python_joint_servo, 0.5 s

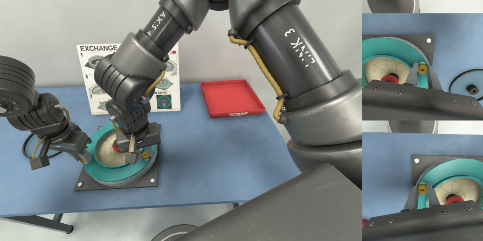R joints 126 -5 -125 118 -41 16 34, 399 -19 81, 0 0 -100, 9 100 0, 22. L joints 112 24 -112 117 -70 12 -32, 465 168 81, 0 0 -100, 54 84 0, 24. Torso joints 653. Base. Camera 123 -31 527, 62 -26 -74, -39 -92 0
right.servo_j([2.198, -0.088, -2.183, 2.056, -0.720, 0.284, 0.589])
right.gripper.move(0.022)
left.servo_j([1.948, 0.419, -1.957, 2.040, -1.213, 0.205, -0.550])
left.gripper.move(0.024)
torso.move(0.653)
base.move(0.000, 0.000, 0.000)

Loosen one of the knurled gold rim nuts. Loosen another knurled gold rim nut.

right.servo_j([2.220, -0.103, -2.215, 2.060, -0.675, 0.287, -0.551])
right.gripper.move(0.000)
left.servo_j([1.948, 0.418, -1.958, 2.040, -1.213, 0.204, 0.599])
left.gripper.move(0.000)
